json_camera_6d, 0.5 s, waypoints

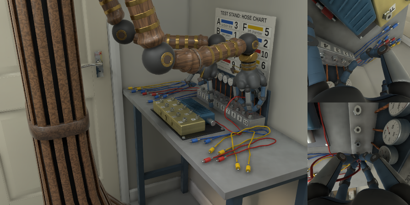R 414 22 1368, 17 89 41, 91 2 -41, 8, tips 0 -13 178, 14 0 179, 0 14 179, -14 0 179. L 215 -87 1621, -22 61 76, -89 19 -41, 17, tips 0 18 162, 145 0 158, 0 -19 163, -146 0 157. Camera 1485, -3 -93 -38
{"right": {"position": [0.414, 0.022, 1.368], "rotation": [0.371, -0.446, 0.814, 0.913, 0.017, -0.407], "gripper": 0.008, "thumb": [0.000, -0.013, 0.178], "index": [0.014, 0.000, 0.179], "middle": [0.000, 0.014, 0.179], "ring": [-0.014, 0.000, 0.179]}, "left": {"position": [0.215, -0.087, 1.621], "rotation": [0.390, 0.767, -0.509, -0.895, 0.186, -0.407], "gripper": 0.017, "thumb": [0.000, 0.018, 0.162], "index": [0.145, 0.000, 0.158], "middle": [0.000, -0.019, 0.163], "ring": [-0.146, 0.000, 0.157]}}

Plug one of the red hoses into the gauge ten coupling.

{"right": {"position": [0.414, 0.032, 1.371], "rotation": [0.372, -0.444, 0.815, 0.914, 0.019, -0.406], "gripper": 0.000, "thumb": [0.000, 0.017, 0.157], "index": [-0.028, 0.000, 0.144], "middle": [0.000, -0.028, 0.144], "ring": [0.029, 0.000, 0.144]}, "left": {"position": [0.215, -0.088, 1.620], "rotation": [0.389, 0.768, -0.509, -0.895, 0.184, -0.406], "gripper": 0.018, "thumb": [0.000, 0.018, 0.162], "index": [0.146, 0.000, 0.158], "middle": [0.000, -0.019, 0.163], "ring": [-0.146, 0.000, 0.157]}}
